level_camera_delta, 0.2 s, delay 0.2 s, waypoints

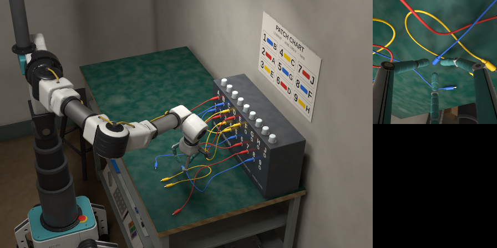R -11 1449 1705, -14 91 39, -88 7 -48, 28, tips 0 -20 199, 17 10 199, -18 11 200. Base. Camera 1489, 0 59 81, 100 0 0

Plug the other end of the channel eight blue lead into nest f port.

R500515495500501500501t500500500i500500500m500500500 B500500500
